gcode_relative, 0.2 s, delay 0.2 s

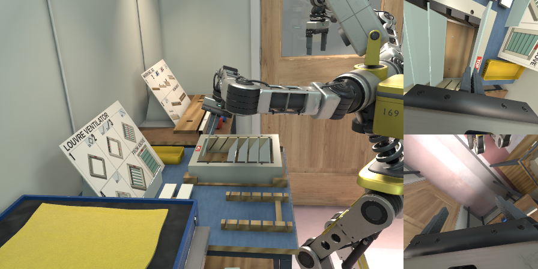R 381 -269 346, 0 0 -100, 0 100 0, 110. L 450 338 143, 25 21 -95, 76 56 32, 3. Base. Camera -426 1225 609, 67 -65 -36, -71 -70 -6

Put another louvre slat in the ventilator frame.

T2 G91 G1 X-21.7 Y-18.6 Z-8.5 A3.6 B-4.3 C-0.1 S0.2
